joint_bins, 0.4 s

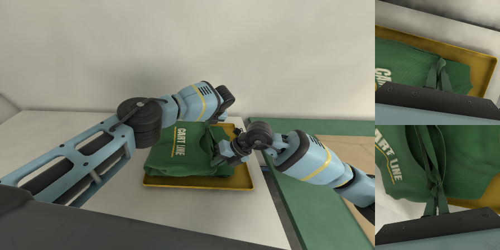R joints 81 37 -69 110 -98 74 -123, 430 -61 80, -8 48 -87, 13 -86 -49, 6. L joints 108 -12 -101 37 77 -78 61, 646 -22 87, 26 16 -95, 16 -98 -13, 7. Torso joints 437. Base. Head 9 46. Camera 176 12 550, 69 11 -72, 15 -99 0

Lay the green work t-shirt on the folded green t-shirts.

126 131 128 127 128 127 124 12 124 121 128 115 127 130 123 14 128 128 128 128 128 128
